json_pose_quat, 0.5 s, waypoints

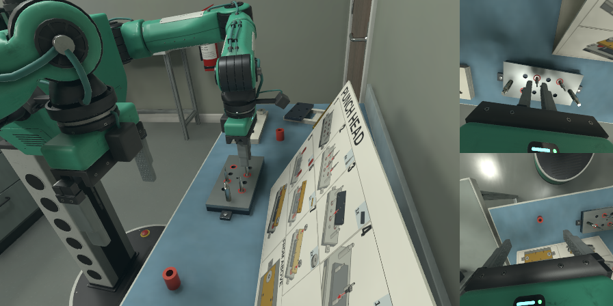R 467 -351 213, 0 0 -100, 0 100 0, 110. L 550 -37 72, -1 0 -100, -1 -100 0, 18. Base. Camera 708 -582 454, -29 79 -54, 96 26 -13
{"right": {"position": [0.467, -0.351, 0.213], "rotation": [0.002, 0.002, -1.000, -0.002], "gripper": 0.110}, "left": {"position": [0.550, -0.037, 0.072], "rotation": [0.000, 1.000, -0.005, -0.006], "gripper": 0.018}, "base": [0.000, 0.000, 0.000]}

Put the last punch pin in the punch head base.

{"right": {"position": [0.467, -0.350, 0.213]}, "left": {"position": [0.530, 0.049, 0.143], "rotation": [-0.003, 1.000, -0.004, -0.008], "gripper": 0.022}}
